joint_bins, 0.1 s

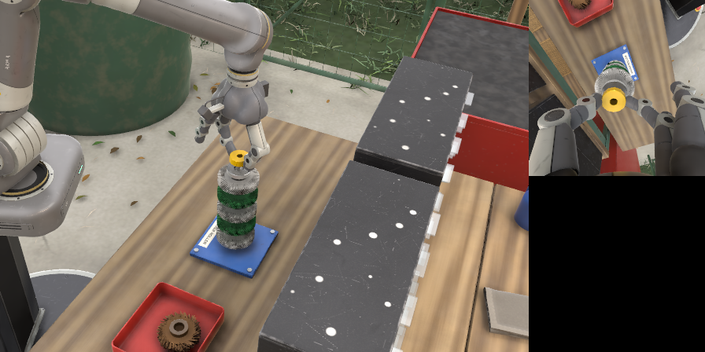R joints 20 10 20 97 -29 87 -156, 549 -25 275, 0 0 -100, -65 76 0, 35, tips 0 -36 175, 30 97 176, 0 23 176, -30 95 176. Torso joints 625. Camera 562 -985 1012, 4 77 -64, 100 1 7

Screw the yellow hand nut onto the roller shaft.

128 128 128 130 129 125 129 34 128 128 128 128 128 128 128 128 128 128 128 128 128
